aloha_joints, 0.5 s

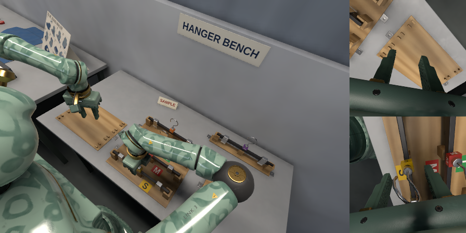R joints 110 26 -102 128 -116 94 -21, 354 -71 117, 0 0 -100, 100 6 0, 56. L joints 132 52 -108 131 140 -100 136, 374 201 210, 0 0 -100, -50 87 0, 40. Torso joints 266. Base. Camera 168 -259 751, 60 26 -76, 53 -83 14
[2.311, 0.911, -1.894, 2.293, 2.445, -1.745, 2.368, 0.37, 1.928, 0.455, -1.788, 2.229, -2.026, 1.634, -0.368, 0.51, 0.266, 0.000, 0.000, 0.000]

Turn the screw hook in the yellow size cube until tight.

[2.311, 0.911, -1.894, 2.293, 2.445, -1.745, 2.368, 0.37, 1.802, 0.474, -1.665, 2.226, -2.144, 1.797, 0.664, 0.00, 0.266, 0.000, 0.000, 0.000]
